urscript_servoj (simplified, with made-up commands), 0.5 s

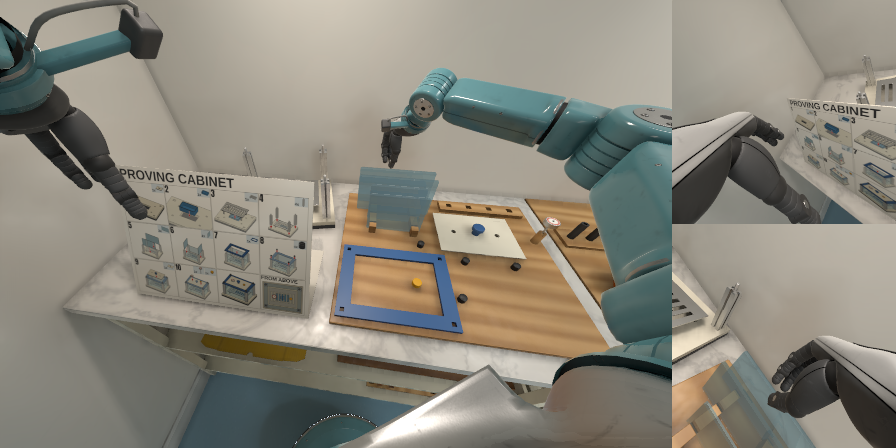R joints 105 57 -94 84 67 -64 47, 630 -383 180, 0 1 -100, 97 -24 0, 11, tips 15 34 125, 24 60 125, 6 60 125. L joints 150 27 -111 112 99 -93 110, 458 140 343, 0 0 -100, -82 -57 0, 96, tips 15 12 123, 21 -106 124, 4 -106 125. Torso joints 272. Base. Head -22 46. Camera 157 -30 508, 65 -26 -72, -37 -93 0
right: servoj([1.8267, 0.9917, -1.6387, 1.4739, 1.1694, -1.1161, 0.8252])
right: rq_move(225)
right: set_thumb([0.015, 0.034, 0.125])
right: set_index([0.024, 0.060, 0.125])
right: set_middle([0.006, 0.060, 0.125])
left: servoj([2.6226, 0.4634, -1.9384, 1.9488, 1.7257, -1.6179, 1.9126])
left: rq_move(0)
left: set_thumb([0.015, 0.012, 0.123])
left: set_index([0.021, -0.106, 0.124])
left: set_middle([0.004, -0.106, 0.125])
set_torso([0.272])
set_base([0.000, 0.000, 0.0000])
set_head([-0.3807, 0.7981])

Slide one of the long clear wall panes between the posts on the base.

right: servoj([1.8399, 0.9783, -1.6973, 1.4286, 1.0848, -1.1919, 1.0618])
right: rq_move(224)
right: set_thumb([0.015, 0.033, 0.125])
right: set_index([0.024, 0.060, 0.126])
right: set_middle([0.006, 0.061, 0.125])
left: servoj([2.6239, 0.4631, -1.9375, 1.9463, 1.7268, -1.6192, 1.9104])
set_torso([0.271])
